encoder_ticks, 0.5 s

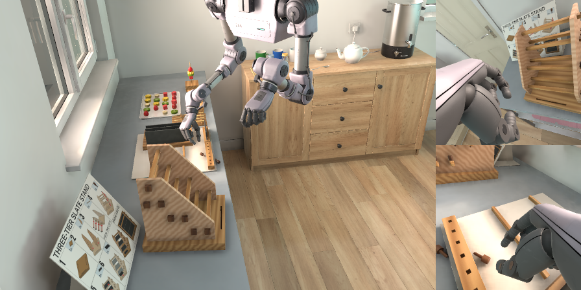R joints -32 8 102 38 -37 -7, 254 -224 77, -4 43 -90, 100 -2 -6, 10, tips 15 28 125, 22 64 126, 5 44 75, -11 40 66, -27 38 60. L joints -6 1 139 0 -91 0, 401 277 377, 8 2 -100, -100 0 -8, 11, tips 15 -28 108, 22 -65 109, 5 -44 74, -11 -40 66, -27 -38 59. Torso joints 678. Base. Camera 1429 1147 1083, -60 -62 -50, -69 72 -6
1685,2138,3213,2485,1625,1969,10,15,28,125,22,64,126,5,44,75,-11,40,66,-27,38,60,1980,2060,3626,2047,1010,2048,11,15,-28,108,22,-65,109,5,-44,74,-11,-40,66,-27,-38,59,678,0,0,2048

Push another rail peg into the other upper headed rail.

1746,2080,3080,2512,1667,1857,10,15,29,125,22,64,126,5,43,74,-11,40,66,-27,38,60,1980,2059,3626,2046,1010,2047,10,15,-28,108,22,-64,109,5,-44,74,-11,-40,65,-27,-37,58,678,0,0,2048
